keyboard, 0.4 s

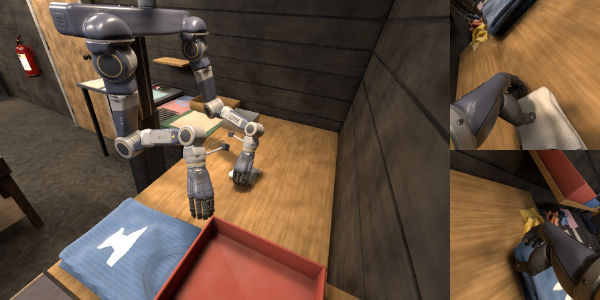R -37 531 454, 0 100 0, 31 0 -95, 45, tips 15 17 124, 21 77 125, 4 77 125, -12 77 122, -28 79 109. L 104 643 737, 8 98 16, 45 -18 87, 54, tips 15 -13 124, 21 -81 125, 4 -82 125, -13 -82 122, -27 -84 109. Base. Camera 1469, 3 55 83, 100 -5 0

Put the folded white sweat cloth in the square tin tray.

R> x1 L> d1 f5 w1 x7 thumb 1 -4 0 index 0 3 0 middle 0 3 0 ring 0 4 0 little 0 5 0
